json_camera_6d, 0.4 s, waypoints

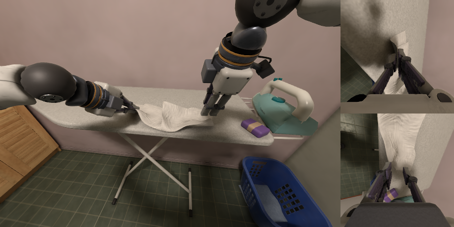R 113 -24 332, -1 52 86, 2 -86 52, 29. L -144 -18 422, 31 16 94, 28 -96 7, 3. Camera 1151, 0 -82 -57
{"right": {"position": [0.113, -0.024, 0.332], "rotation": [-1.000, -0.022, -0.004, 0.017, -0.857, 0.515], "gripper": 0.029}, "left": {"position": [-0.144, -0.018, 0.422], "rotation": [-0.910, -0.238, 0.341, 0.278, -0.958, 0.072], "gripper": 0.003}}

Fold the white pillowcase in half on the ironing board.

{"right": {"position": [0.121, -0.024, 0.329], "rotation": [-0.996, 0.052, -0.079, -0.084, -0.866, 0.493], "gripper": 0.029}, "left": {"position": [-0.144, -0.017, 0.422], "rotation": [-0.910, -0.239, 0.340, 0.279, -0.957, 0.074], "gripper": 0.000}}
